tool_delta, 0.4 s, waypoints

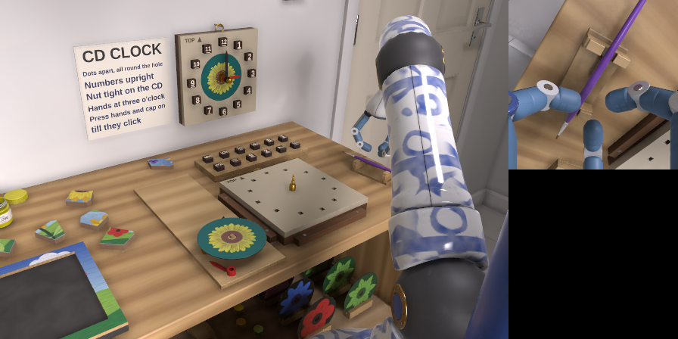R 297 431 930, -8 99 -7, -72 -11 -68, 25, tips 0 -21 133, 18 10 132, -18 10 132. Base. Camera 489, 1 46 89, 100 -3 0

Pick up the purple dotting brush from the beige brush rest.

R501499539501501499501t500500500i500500500m500500500
